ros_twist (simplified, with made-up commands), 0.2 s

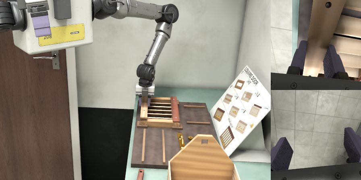R 503 -251 631, 13 6 -99, 93 -36 10, 94. L 143 413 84, 0 -1 -100, 65 76 0, 32. Base. Camera 1348 -591 840, -72 56 -40, 61 79 2

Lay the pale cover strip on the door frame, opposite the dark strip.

right_twist: {linear: {x: 0.000, y: 0.000, z: 0.000}, angular: {x: 0.00, y: 0.00, z: 0.00}}
right_gripper: {position: 0.094}
left_twist: {linear: {x: 0.002, y: -0.002, z: -0.037}, angular: {x: 0.00, y: 0.00, z: 0.00}}
left_gripper: {position: 0.000}
cmd_vel: {linear: {x: 0.000, y: 0.000}, angular: {z: 0.00}}
